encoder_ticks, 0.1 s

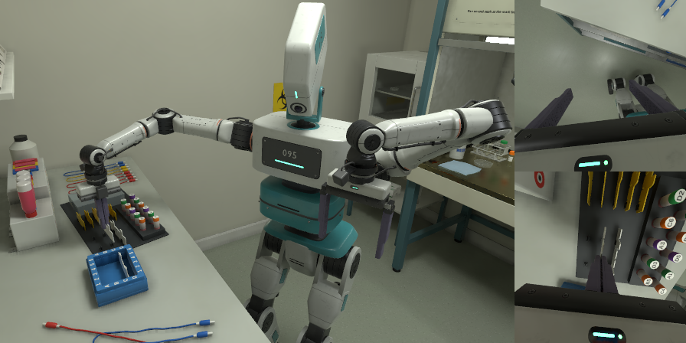R joints 109 74 -120 76 -82 80 -73, 445 -556 76, 0 0 -100, -96 29 0, 1. L joints -15 129 35 119 -50 85 -136, 342 277 280, 0 0 -100, 0 -100 0, 128. Torso joints 336. Base. Camera 1074 496 781, -76 -50 -41, -56 83 2
3291,2891,679,2911,1117,2957,1215,1,1883,3512,2451,3403,1480,3013,504,128,336,0,0,2048

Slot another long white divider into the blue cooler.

3332,2880,709,2924,1112,3025,1242,0,1882,3511,2450,3403,1480,3013,504,128,336,0,0,2048
